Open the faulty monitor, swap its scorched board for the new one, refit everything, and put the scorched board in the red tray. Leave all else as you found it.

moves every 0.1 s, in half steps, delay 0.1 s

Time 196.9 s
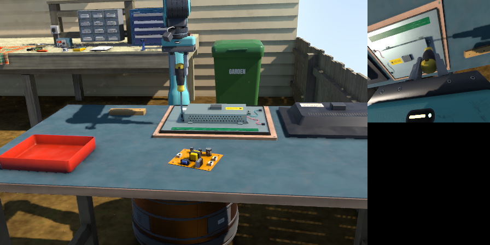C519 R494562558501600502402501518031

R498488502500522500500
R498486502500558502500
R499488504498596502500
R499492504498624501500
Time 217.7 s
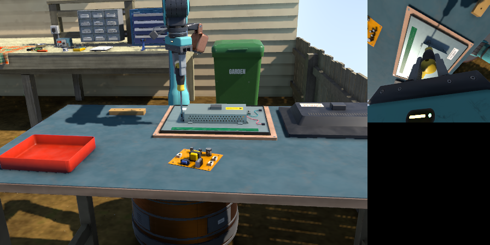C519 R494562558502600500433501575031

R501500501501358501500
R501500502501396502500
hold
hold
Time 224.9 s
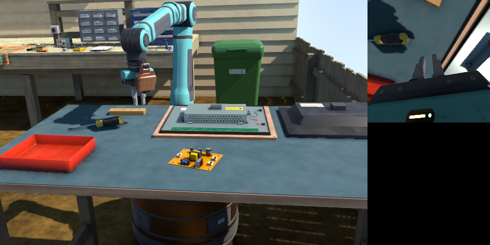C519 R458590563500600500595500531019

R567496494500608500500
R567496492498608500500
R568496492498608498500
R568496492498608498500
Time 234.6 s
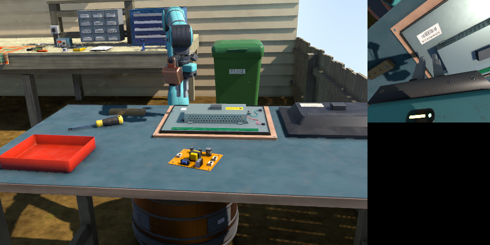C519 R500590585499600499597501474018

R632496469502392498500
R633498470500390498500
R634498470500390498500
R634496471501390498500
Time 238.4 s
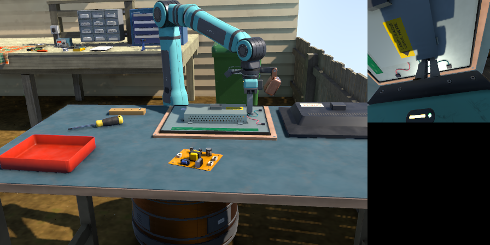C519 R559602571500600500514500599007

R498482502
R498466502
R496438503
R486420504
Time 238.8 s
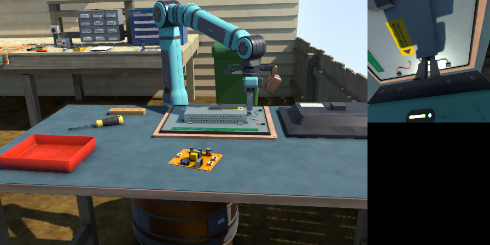C519 R559599571500600500514500599007

R453418511
R412432523
R373458532
R352482537
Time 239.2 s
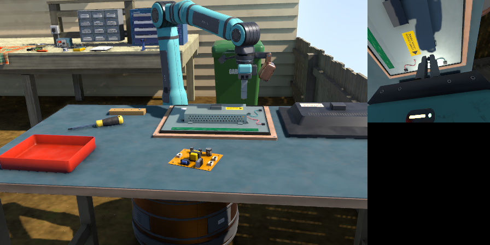C519 R548587573501600500514500599007

R342498539
R340508539
R338510541
R338510541
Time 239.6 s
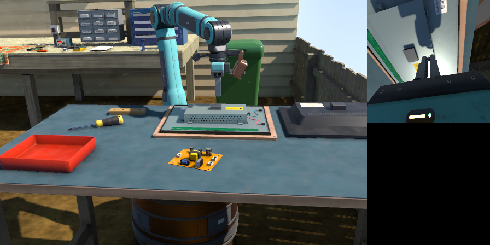C519 R523588579501600500514500599007

R340512541500500502500
R344510538
R348510538
R352510537
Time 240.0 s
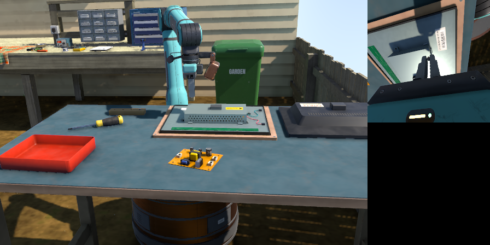C519 R498590585502600500514500599007

R356510537
R357510534
R357510534
R357510534
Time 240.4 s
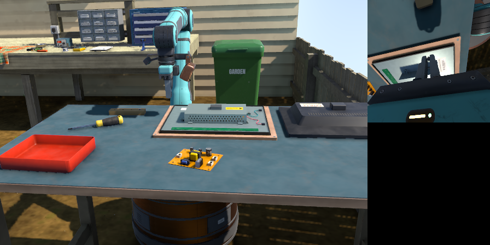C519 R476591590502600500514500599007

R357510534
R357510534
R361510534
R379520529
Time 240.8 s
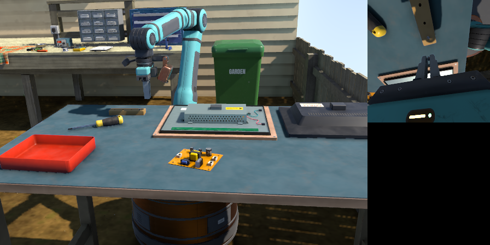C519 R454593595501600499514500599007

R404530524
R438538517
R467536509
R486526504
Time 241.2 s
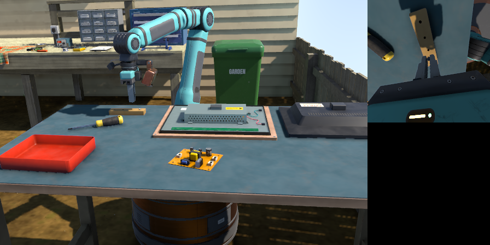C519 R442598598501600500514500599007

hold
hold
hold
hold
R500508502
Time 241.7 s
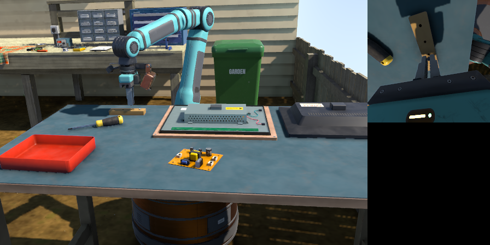C519 R441600598500600500514500599007

R500518502
R500524502
R500522502
R500520502
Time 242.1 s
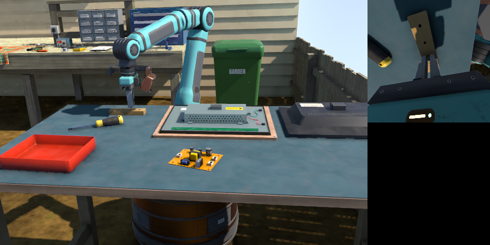C519 R441603598500600500514500599007

R500516502
hold
hold
hold
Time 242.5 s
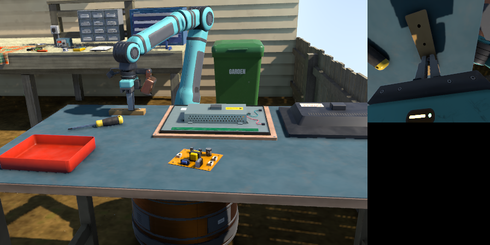C519 R441605598500600500514500599007

R500500502
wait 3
R500498500500500500511
hold
hold
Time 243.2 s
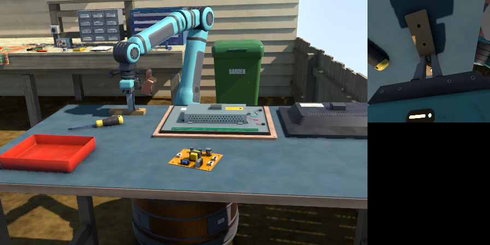C519 R441605598500600500514500599018

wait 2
R500490502
R500476502
R504456501
R508436499500504500500
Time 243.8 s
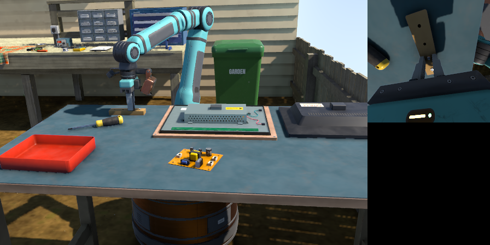C519 R441604598500600500514500599018

R533428489500516500500
R565432476500536500540
R599446463500552500540
R621462455500564500540
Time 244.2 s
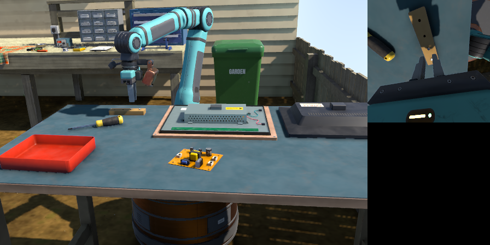C519 R447593596500600500525500597031

R631476450500570500522
R638482447499574498500
R643484446499576498500
R646486446499576498500
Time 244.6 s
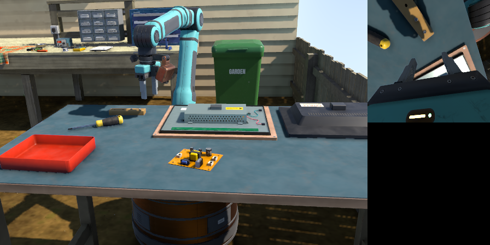C519 R468589588499600501559500581064

R650486443499578498500
R650486443499578499500
R652484443498580499500
R651486443498580499500
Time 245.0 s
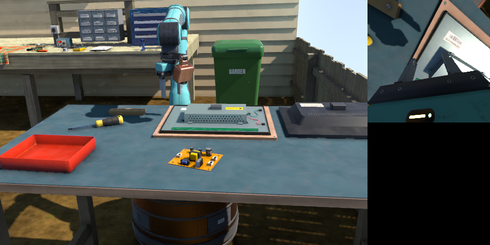C519 R490587579499600501587501549064

R651486444498580499500
R643486446499576497500
R631492452499568498500
R606508462498556498500
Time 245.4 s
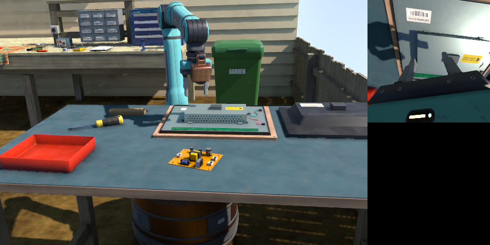C519 R513584570499600500600501509064

R579522472498540498500
R548532485500524498500
R523528492500512498500
R508518499
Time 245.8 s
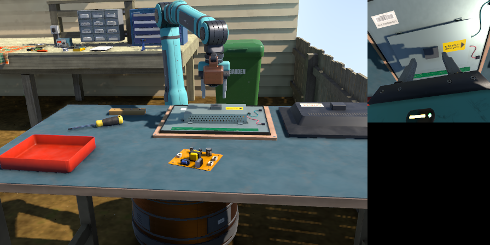C519 R526588565500600500599500487064

hold
hold
hold
hold
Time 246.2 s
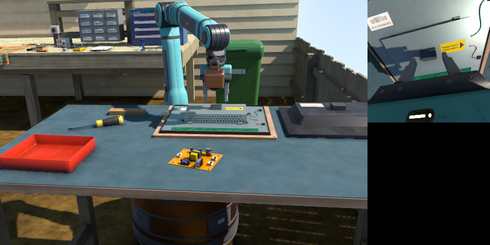C519 R526590565500600500599500486064

R500514502
R500530502
R500540502
R498538500
R498526502
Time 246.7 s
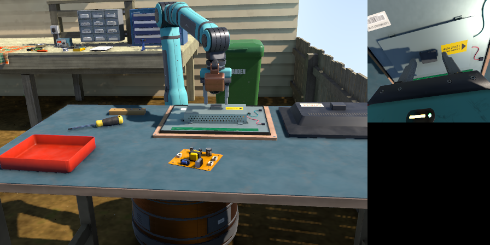C519 R526594565500600500599500486064

hold
hold
hold
hold
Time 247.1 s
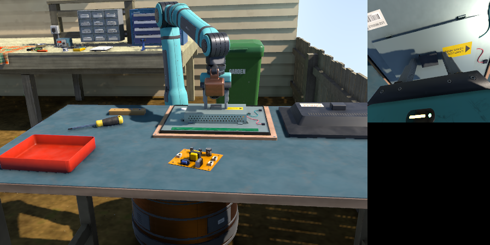C519 R526597565500600500599500486064

R500498500500500500460
R500498502500500500460
R500498502500500500460
R500498502500500500490
R500490502500500500490
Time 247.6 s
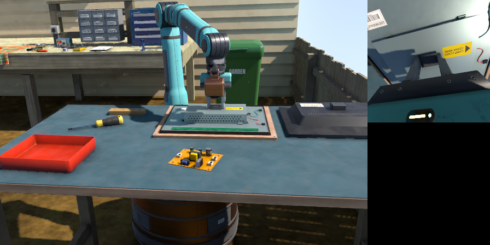C519 R526597565500600500599500486041

R500474502500500500490
R500448500
R502418498
R515408474
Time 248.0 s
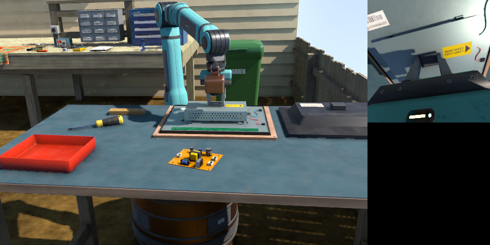C519 R526591564500600500599500486040

R540418436
R563446398
R581476372
R588496361
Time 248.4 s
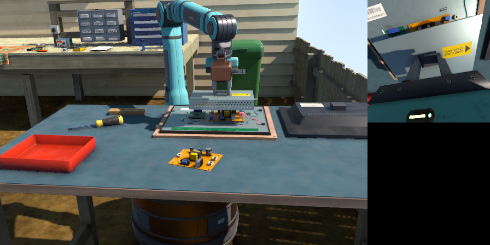C519 R534581551500600500599500486040

R591506356
R591508354
R591510354
R591510352
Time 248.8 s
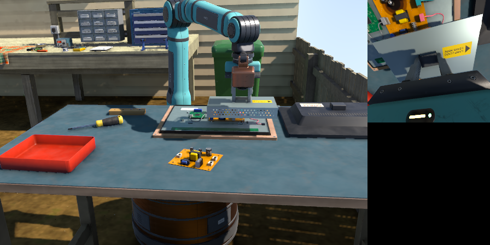C519 R549582528500600501599500486040

R591510354
R591510354
R589510354
R582522365
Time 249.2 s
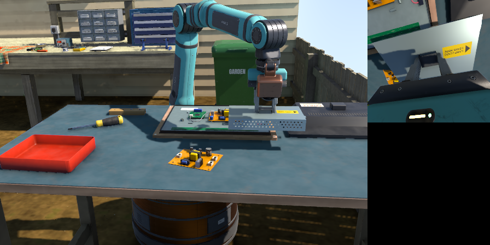C519 R563584505500600501599500486040

R569544385
R549562418
R528572454
R511566480
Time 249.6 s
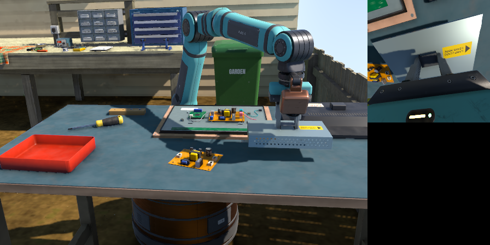C519 R573593489500600501599500486040

R501552496
R498534502
hold
hold
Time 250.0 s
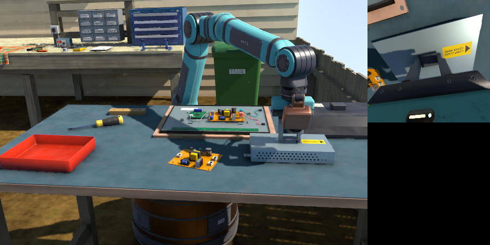C519 R573601488500600500599500486041

hold
hold
R498498502500500500523
hold
hold
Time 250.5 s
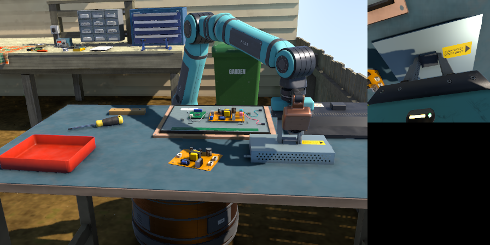C519 R573601488500600500599500486063

hold
R498490502
R498476502
R499456504498498500500
R495436511498494500500
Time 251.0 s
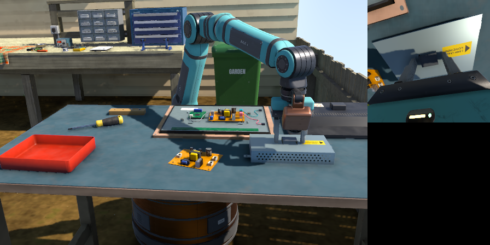C519 R573599488500600500599500486064

R489432536500480500500
R477438574500458500500
R465456610500438500461
R456472636500422500500
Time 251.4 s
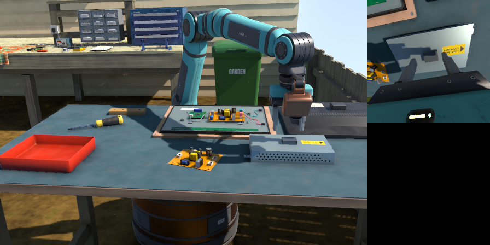C519 R571590494500600500600500499064

R453488650500414500500
R452496654500410500500
R452498657500410500500
R451498657500410500500
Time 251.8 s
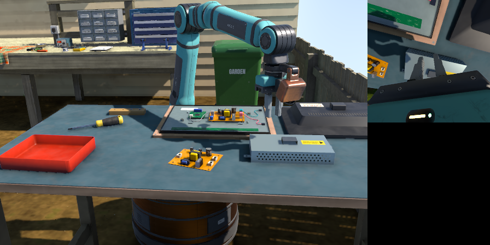C519 R564588518500600499590500544025

R451498657502410501500
R450498655503410500500
R452498652503412500500
R455498646502416499500
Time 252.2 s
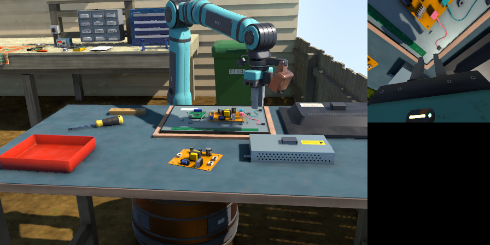C519 R557588542500600500557501582025

R461506627500426500500
R466518604500440500500
R476530572502458499500
R485534541502476500500
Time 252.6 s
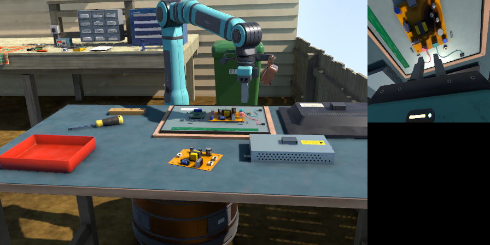C519 R551590561500600499521501598025

R494528520
hold
hold
hold
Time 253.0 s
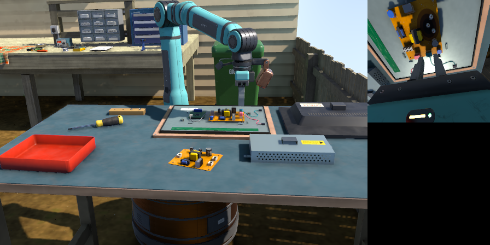C519 R550594565500600500514500599025

hold
R500514502
R500528502
R498538502
R498538502
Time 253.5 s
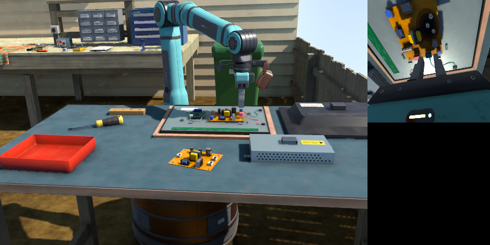C519 R550597565500600500514500599025

R498526502
hold
hold
hold
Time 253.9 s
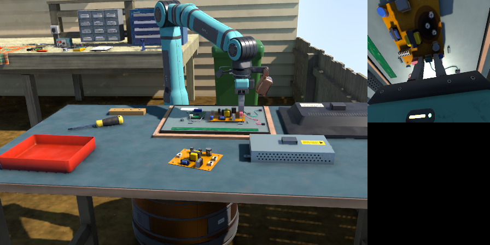C519 R550601565500600500514500599025

hold
R498498502500500500475
hold
hold
hold
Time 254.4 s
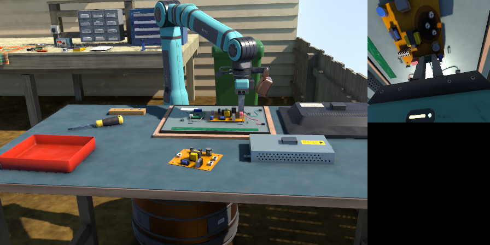C519 R550601565500600500514500599015

R498494502
R498488502
R498484502
R498478502
R498476502
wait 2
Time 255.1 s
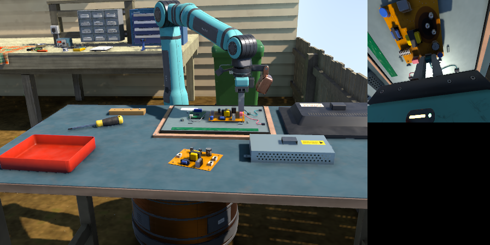C519 R550598565500600500514500599015

hold
hold
R510498499500490500500
R519496493500478500500
R536496485500462500500
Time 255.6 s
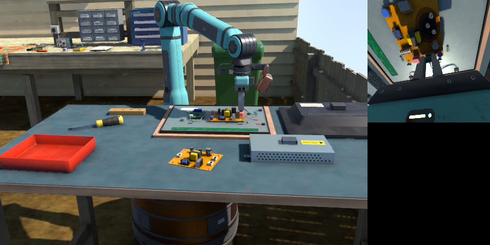C519 R550598565500600500512500599015

R546500481500450500500
R545510482500452500500
R536518485500460498500
R523524492500474498500
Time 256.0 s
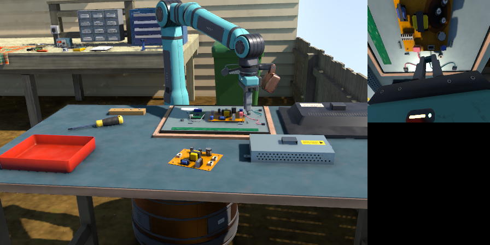C519 R557599562500600500487500599015

R510528498
R502520500
hold
R500502502498500500500
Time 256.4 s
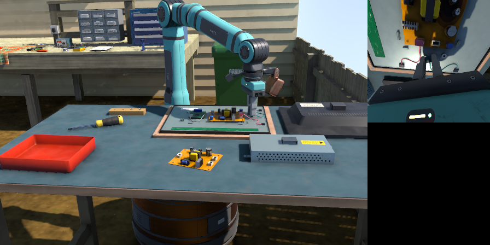C519 R559603561500600501479499598015

hold
R500498502
hold
R498498502500500500510
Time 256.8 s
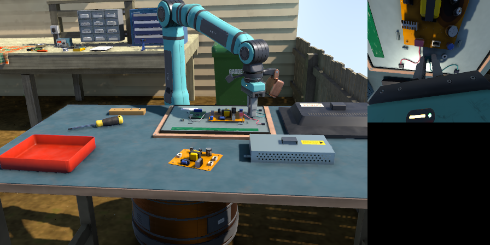C519 R559603561500600500479500598015

R498498502500500500508
R498494502
R500484502
R500468502
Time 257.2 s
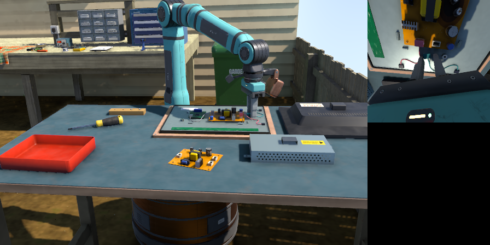C519 R559603561500600500479500598023

R498448502500502500500
R492434500500506500500
R471436492500524500500
R453448482500544500500
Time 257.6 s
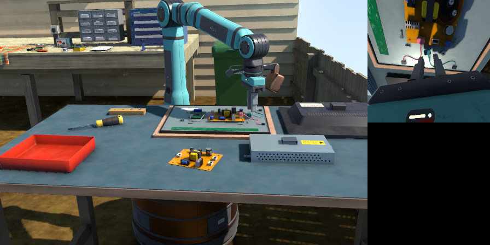C519 R559596561500600500481500598023

R441472479500554500500
R444492480500552500500
R458510487500538500500
R476518493
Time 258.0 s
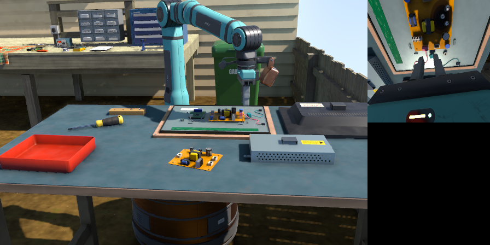C519 R550592557501600500508500600023

R490516499
hold
hold
hold
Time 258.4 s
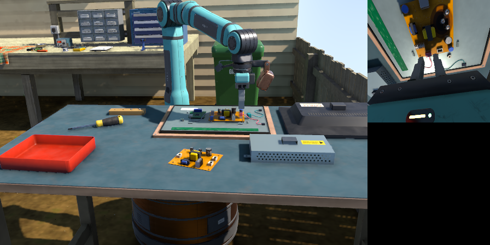C519 R549594557500600500514500599023

hold
R498514502
R498530500
R498538500
R500536500
